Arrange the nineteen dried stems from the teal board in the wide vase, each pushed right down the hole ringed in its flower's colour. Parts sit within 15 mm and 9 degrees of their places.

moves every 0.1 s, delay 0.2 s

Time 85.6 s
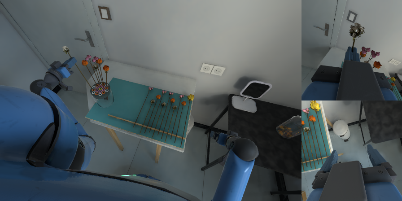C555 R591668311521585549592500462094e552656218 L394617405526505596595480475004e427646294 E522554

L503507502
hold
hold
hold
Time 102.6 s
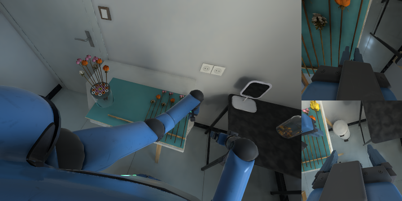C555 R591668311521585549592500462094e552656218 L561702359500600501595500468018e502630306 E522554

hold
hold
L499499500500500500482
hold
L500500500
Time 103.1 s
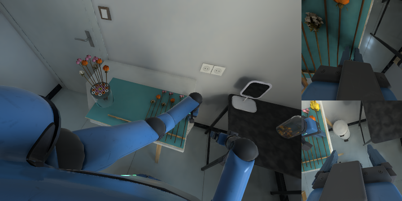C555 R591668311521585549592500462094e552656218 L561706359501600502595500468018e503629306 E522554

hold
hold
hold
hold
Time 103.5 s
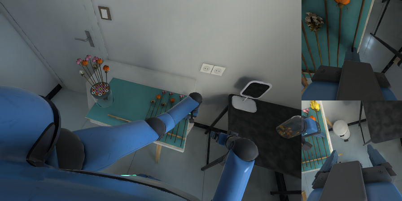C555 R591668311521585549592500462094e552656218 L561706359501600502595500468004e503629306 E522554

hold
L499490501501500500500
L497479502503500499500
L490472503507500498500
L481468505511499497500
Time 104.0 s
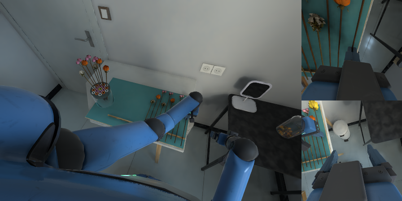C555 R591668311520585549592500462094e552656217 L561703359501600503595500468004e502630306 E522554

L471466508513499496500
L463466510514500496500
L458468512515499497500
L457470513515499497500
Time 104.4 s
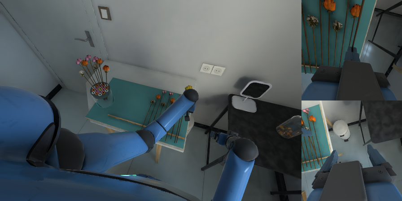C555 R591668311520585549592500462094e552656218 L551689362507598520595500469004e491641298 E522554

L457471513514499496500
L456471513513499496500
L455471513513499497500
L455471513513500497500
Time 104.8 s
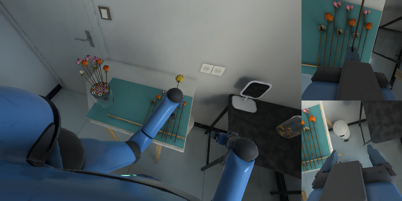C555 R591668311520585549592500462094e552656218 L532675368513591541595500470004e477649289 E522554

L455471513513500497500
L456471513512499497500
L456471512512499497500
L456471512511499497500
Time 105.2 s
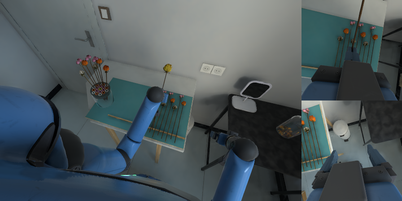C555 R591668311520585549592500462094e552656218 L512662373517580557595501470004e466653281 E522554

L455471513511499497500
L455471513511499497500
L455472512511499497500
L455472512511499497500
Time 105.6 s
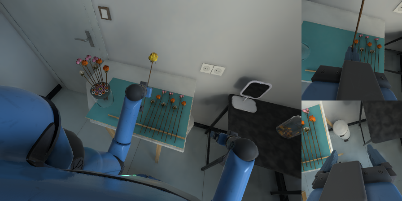C555 R591668311520585549592500462094e552656218 L492649379521568570596501471004e459655277 E522554

L455473512511499497500
L455474511511499497500
L454474511511499497500
L453475512512499497500
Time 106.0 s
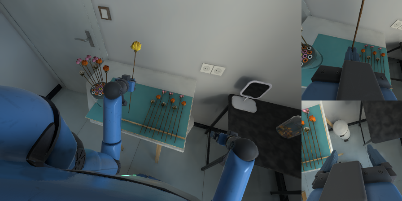C555 R591668311520585549592500462094e552656218 L472636384523555581596501472004e455655275 E522554

L452476512512499497500
L452477512512499497500
L451478512512499497500
L451481512512499496500
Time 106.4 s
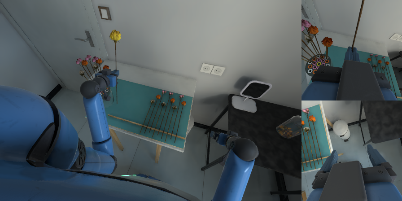C555 R591668311520585549592500462094e552656218 L451625390525538589596501473004e451655277 E522554

L451483512513499496500
L450486513514499496500
L456492515514499496500
L464498515512499496500
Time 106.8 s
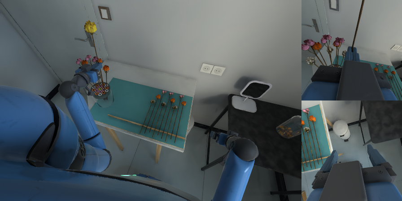C555 R591668311520585549592500462094e552656218 L429617395526519595596500474004e445653282 E522554

L477505512509499498500
L490509507505499499500
L498507503
hold
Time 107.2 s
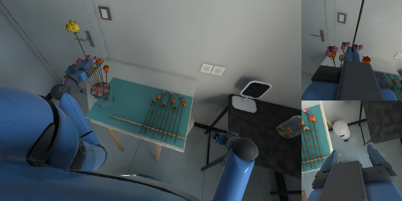C555 R592668311521585549592500462094e552656217 L416617401526502597597500474004e440652285 E522554

hold
hold
L499505500
L499511500
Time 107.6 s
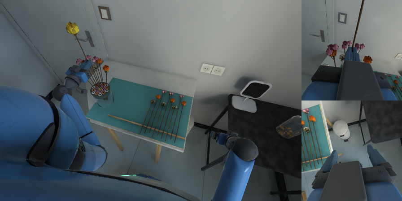C555 R591668311521585549592500462094e552656218 L415619402525501597597500475004e440652285 E522554

L500513500
L501513499
L501519499
L500526499
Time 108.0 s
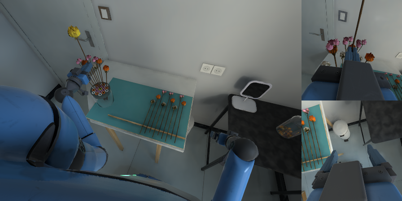C555 R591668311521585549592500462094e552656218 L415623402525501597597500475004e441653283 E522554

L499532500
L499537500
L500539499
L500537499
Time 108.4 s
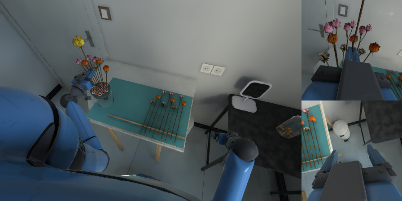C555 R591668311521585549592500462094e552656218 L415636402525501597597500475004e443654280 E522554

L500532499
L500525499
L500517500
L500510500
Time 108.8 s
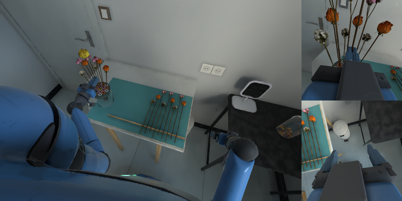C555 R591668311521585549592500462094e552656218 L415651401525501597597500475004e444654278 E522554

L500504500
hold
L500500500
hold
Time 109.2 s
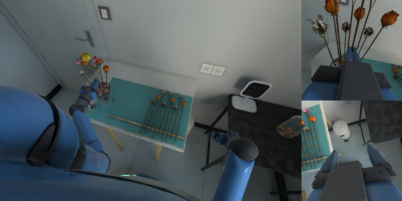C555 R591668311521585549592500462094e552656218 L415655401525501597597500475004e444654278 E522554

L500500500500500500510
L500500500500500500509
hold
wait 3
L500500498500500500505
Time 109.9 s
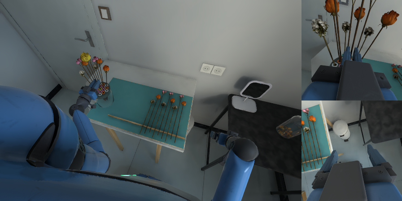C555 R591668311521585549592500462094e552656218 L415655401525501597597500475013e444654278 E522554

L498500491
L498500483498501501500
L507503482492501503500
L518508485486501504500
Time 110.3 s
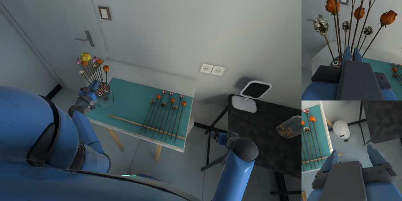C555 R591668311521585549592500462094e552656217 L414656399525502597597500475013e445654277 E522554

L530511488484501505500
L539513490483501505500
L544515492482501505500
L546516493482501505500
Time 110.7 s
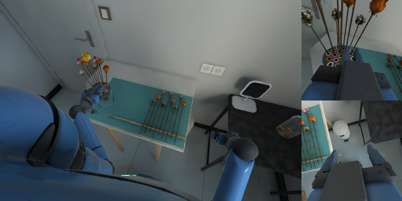C555 R591668311521585549592500462094e552656218 L424660392526524594596501473018e450655270 E522554

L547516493482501505500
L547516493482500506500
L548516493482500506500
L548516494481501505500
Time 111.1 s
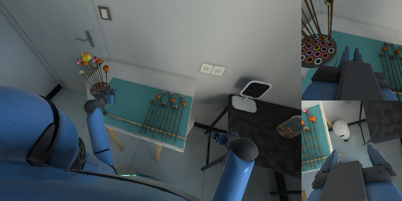C555 R591668311521585549592500462094e552656218 L445667389524551583596501472018e453656266 E522554

L548516495481501505500
L548517494482501505500
L548517494482501505500
L548516494482501505500
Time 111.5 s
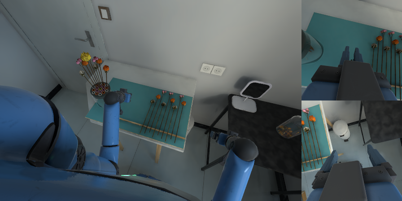C555 R591668311521585549592500462094e552656218 L467674386518573565596502471018e454656270 E522554

L547516495482502505500
L545516494481502505500
L544516494481501505500
L544517495482501505500
